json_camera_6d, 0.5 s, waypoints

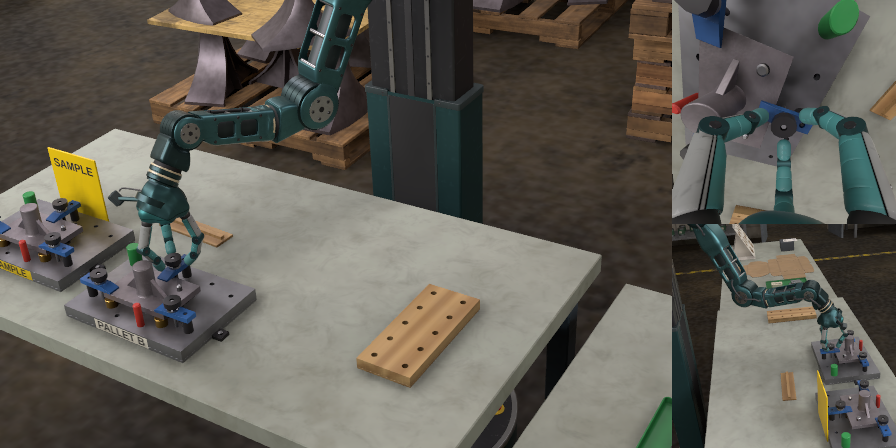R -304 60 1858, 8 85 52, 69 -42 59, 43, tips 0 -30 153, 26 15 153, -26 15 153. Base. Camera 1080, -8 -85 -52
{"arm": {"position": [-0.304, 0.060, 1.858], "rotation": [-0.723, -0.305, 0.620, 0.686, -0.424, 0.591], "gripper": 0.043, "thumb": [0.000, -0.030, 0.153], "index": [0.026, 0.015, 0.153], "middle": [-0.026, 0.015, 0.153]}, "base": [0.000, 0.000, 0.000]}

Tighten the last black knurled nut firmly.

{"arm": {"position": [-0.300, 0.023, 1.825], "rotation": [-0.741, -0.294, 0.604, 0.667, -0.431, 0.608], "gripper": 0.043, "thumb": [0.000, -0.030, 0.153], "index": [0.026, 0.015, 0.153], "middle": [-0.026, 0.015, 0.153]}, "base": [0.000, 0.000, 0.000]}
